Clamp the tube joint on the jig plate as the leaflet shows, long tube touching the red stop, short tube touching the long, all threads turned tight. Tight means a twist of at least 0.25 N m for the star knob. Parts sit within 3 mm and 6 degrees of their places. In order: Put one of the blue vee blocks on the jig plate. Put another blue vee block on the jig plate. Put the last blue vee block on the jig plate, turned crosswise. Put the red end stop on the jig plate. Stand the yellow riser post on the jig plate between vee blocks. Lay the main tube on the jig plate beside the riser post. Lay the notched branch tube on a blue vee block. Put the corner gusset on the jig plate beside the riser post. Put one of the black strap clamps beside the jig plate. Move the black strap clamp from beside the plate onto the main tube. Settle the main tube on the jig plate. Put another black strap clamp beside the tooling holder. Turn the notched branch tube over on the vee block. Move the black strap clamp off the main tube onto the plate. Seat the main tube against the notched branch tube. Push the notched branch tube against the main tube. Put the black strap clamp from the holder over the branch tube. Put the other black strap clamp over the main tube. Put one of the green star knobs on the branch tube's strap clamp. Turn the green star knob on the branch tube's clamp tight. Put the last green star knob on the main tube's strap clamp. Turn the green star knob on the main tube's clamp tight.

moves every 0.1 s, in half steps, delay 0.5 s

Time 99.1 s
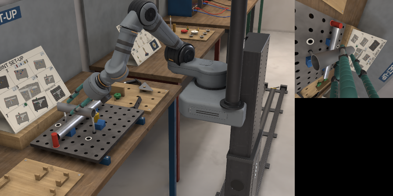C527 R420681601432567530435463434046e497584602

R541488531e537488528
R535490525e532494522
R527494518
R519496510
R510496506
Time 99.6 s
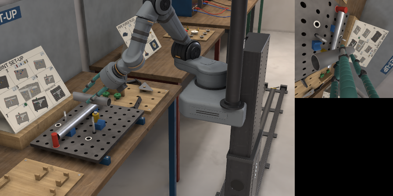C527 R435677614432567530435462434046e510578614

hold
hold
hold
R500510500
R502526499
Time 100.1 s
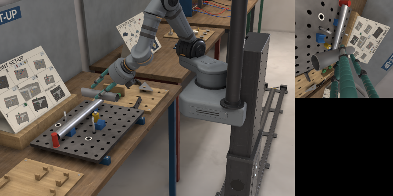C527 R441675618432567530435463434046e516576618

R502548499501500502500
R502566499
R500574500
R502574499
R502562499
R502546499
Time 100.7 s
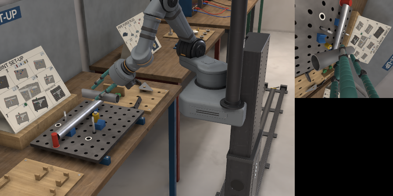C527 R441679618432567530434463434046e513580615

R502530499
R503520501
hold
hold
R502498499
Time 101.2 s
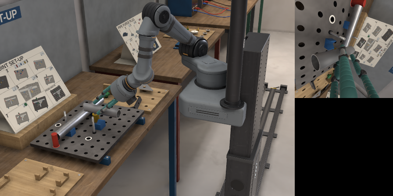C527 R441698618431566531435463434046e505593608

hold
hold
R497510499
R496520500
R496524500
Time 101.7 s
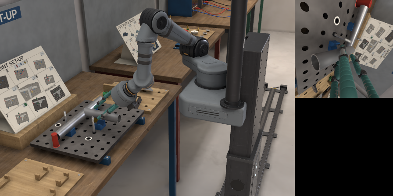C527 R441702618432566530435463434046e504595607

R498522501499498498500
R498518501
R498514501
R495508503
R493502504
R491498505
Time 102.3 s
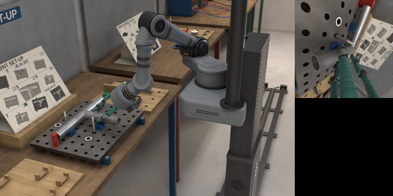C527 R440706618432566530435463434046e502600606

R490498503
R490498503
R493498504
hold
hold
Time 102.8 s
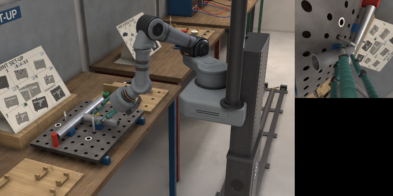C527 R439709619432567530435463434046e500602607

hold
R498500501501500502510
hold
hold
hold
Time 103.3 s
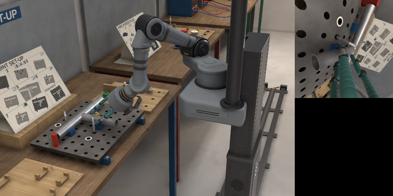C527 R437709620432567530435463434046e499602608

hold
hold
hold
hold
R505486497
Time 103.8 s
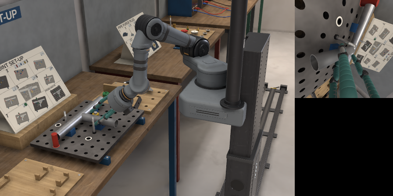C527 R437709620432567530435463434057e499602607

R512470498500502500500
R518454509498508501500
R519446528496518502505
R511462564493534504500
R499484595491546505522
R498496600491548505500
R503498589493544504532
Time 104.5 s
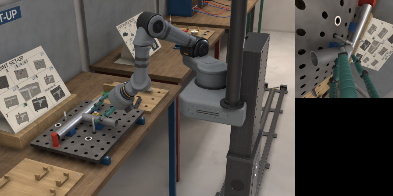C527 R439703620432567531433462436057e502597608

R509498579494540505500
R512498575494538505523
R520500587492546506500
R526500599490554507500
R534502602488556508500e492502554
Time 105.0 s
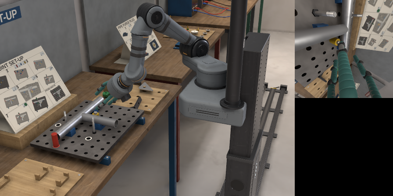C527 R441698642445568549417456467081e500592617

R541502598488558506500
R548504592488558508500
R548506585487558509500
R552506579487558509500
R554506574488558511500
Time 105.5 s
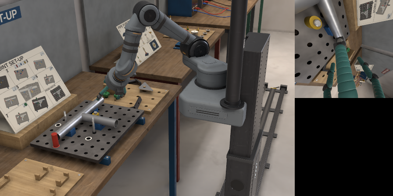C527 R446698666466570563414450510104e496593628

R552504566488556511500
R551502559487556514500
R548502554487556514500
R547502552488556515500
R543502548486556516500
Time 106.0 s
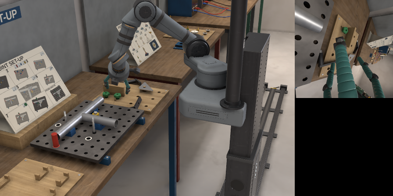C527 R459699688496577564438448558104e495592643

R541502544486556516500
R539500541487554518500
R536502540487554518500
R535502541486556521500
R532502540486556521500
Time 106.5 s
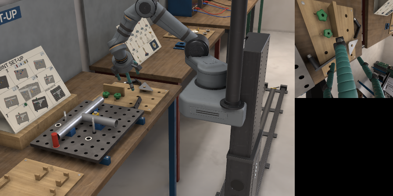C527 R472700703516585550484452586104e498591659

R529500539486554521500
R526502538488552520500
R525502539489554522500
R524502542487554523500
R525500544487554523500
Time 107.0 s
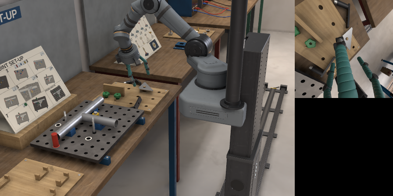C527 R481700714521594528538466586104e506591673

R526504545487552523500
R520514539490544521500e547518543
R516524530495532516500
R508528516497518508500
R500526504
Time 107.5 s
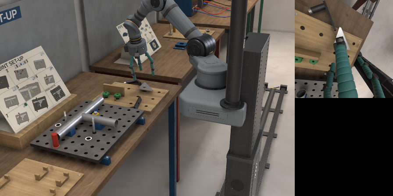C527 R488700725511599508580487558104e516593687

R497516499
R499506498
hold
hold
hold
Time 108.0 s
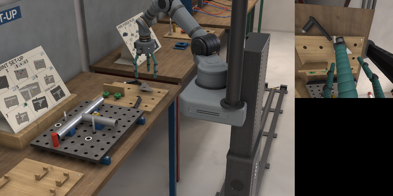C527 R491706732501600500593499536104e522598695

hold
R499516503
R497532504500498500500
R496548505
R493554504
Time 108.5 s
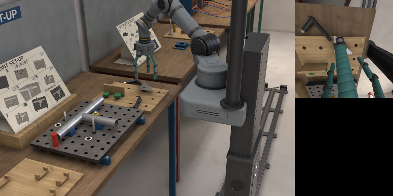C527 R491707732501600501593499536104e522598695

R496550502
R498540501501498502500
R501528502
R500518500
R500510500
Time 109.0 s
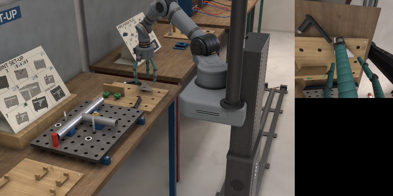C527 R490716732501600500593499537104e519604698

hold
hold
R500498500500500500472
hold
hold
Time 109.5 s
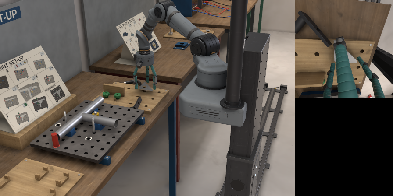C527 R490723733500600501593500538104e518608700

hold
hold
hold
hold
hold
R500498500
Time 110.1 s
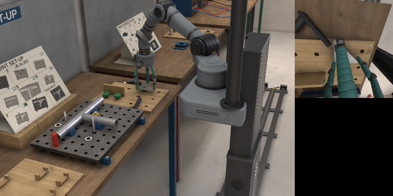C527 R490723733500600501593500538089e518608700

R500486500
R500474500
R500470500
R500474500
R500484500
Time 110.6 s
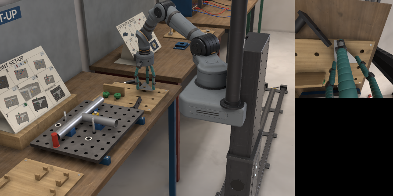C527 R490723733500600501593500538087e518608699

hold
hold
hold
R499482498
R495468491
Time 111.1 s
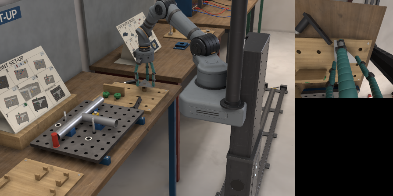C527 R490717733500600501593500538087e519604698

R477468460499500503500
R458476427498500505500
R444482409497500506500
R442486406495500507500
R445488407495500507500e481480454
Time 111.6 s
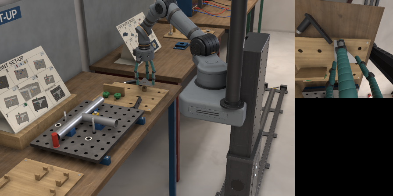C527 R489714732500600501593500538087e520602697

R445488407497500506500e481486451
R446486404497502506500e481486449
R444486405495500507500e477480451
R442488406495500507500e475484452
R443488408497500508500
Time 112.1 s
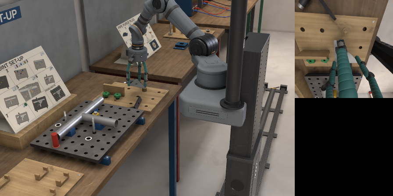C527 R476709710494600499593506537087e515594684

R445486407497500508500
R444486405495500507500
R444486405495500507500
R443488408497500508500
R445486407497500508500
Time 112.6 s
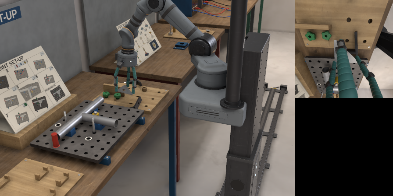C527 R461706684488599496592512537087e508590670

R445486407497500506500
R442488406497500506500
R445490411497500508500
R458504432497500508500
R474516455
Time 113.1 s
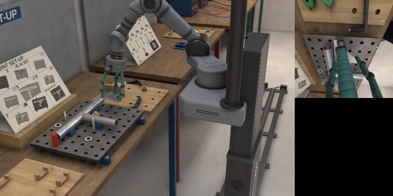C527 R447702659481598494591520536087e502587656

R487524480
R495524494
R500514500
hold
R503498501
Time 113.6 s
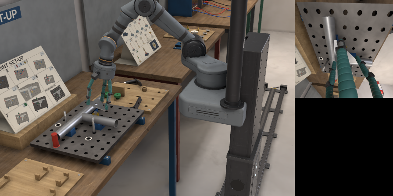C527 R435703638476597492590525535087e494588645

hold
hold
R500508500500498500500
R501514502
R499516503501498502500
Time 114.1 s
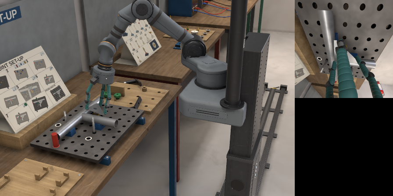C527 R434706637476597491590526535087e492590645

R498514501
R499512498
R502510499
R500504500
hold
hold
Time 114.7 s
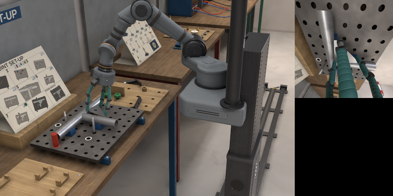C527 R434709638476597492590526536087e491593645

R500500500500500500510
R500500500500500500507
hold
hold
hold
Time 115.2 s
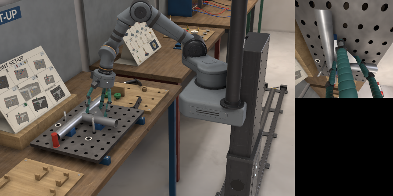C527 R434711638475597492590526536087e491594645

hold
R503486501
R508470503
R517452511501494497500
R526446520502486495483
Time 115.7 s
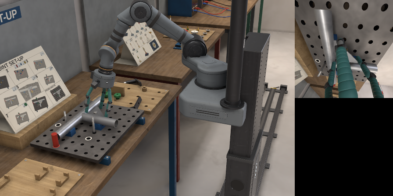C527 R434711638475597492590526536094e491594645

R527462526503480494500
R523488527505478493466
R515502521503482494500
R512504514502486495461
R511502512503490496500
R512500514503488496464
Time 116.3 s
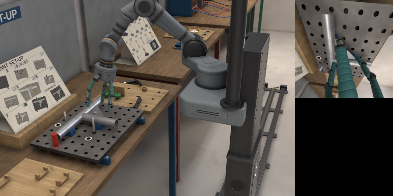C527 R438700640478597491587524542092e497586647

R518502522503480494500
R528504533504472491500
R539504545504460487500
R548504558505448484500
R553504563502444483500
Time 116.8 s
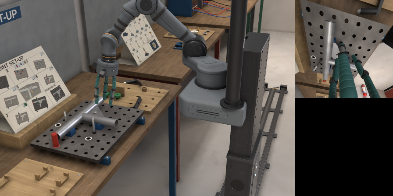C527 R442700645483598491581519555050e498587650

R553504563500444482500
R553504563497442481500
R553506563497442481500
R553506563495442482500e497522533
R554504562493442481500e497526533
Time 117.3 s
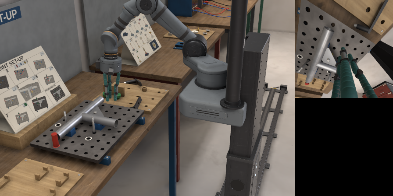C527 R452701657497600491558509581027e498588657

R553504563489444483500
R551506559489448483500
R543516548490456485500
R533526533492468488500
R520530517496484493500
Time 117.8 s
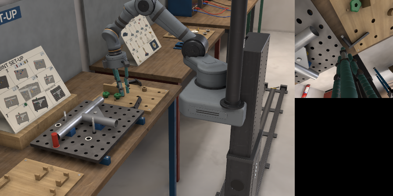C527 R466702674517598491509507599027e497593666

R509526504
R501516497
hold
hold
hold
